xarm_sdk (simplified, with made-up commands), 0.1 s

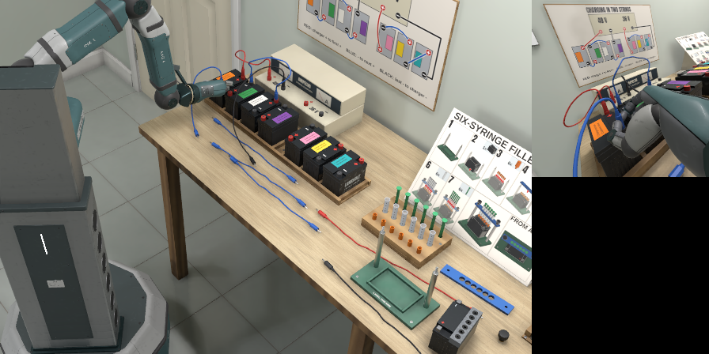R 425 -493 879, 84 -29 -46, -24 -96 17, 0, tips 22 37 105, 18 57 108, 7 45 63. Base. Camera -1459 -512 2226, 73 -5 -68, -5 -100 2
arm.set_servo_cartesian([424.6, -492.5, 879.4, 159.4, -60.3, 4.2])
arm.set_gripper_position(0)
arm.move_thumb(21.7, 37.0, 104.9)
arm.move_index(18.4, 57.1, 107.7)
arm.move_middle(6.5, 45.0, 62.8)
base.move(0.0, 0.0, 0.0)

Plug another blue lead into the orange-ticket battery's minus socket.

arm.set_servo_cartesian([424.7, -492.6, 880.4, 158.9, -60.5, 4.7])
arm.set_gripper_position(3)
arm.move_thumb(21.7, 35.0, 104.9)
arm.move_index(18.4, 58.1, 107.7)
arm.move_middle(6.5, 45.0, 62.2)
base.move(0.1, 0.0, 0.0)
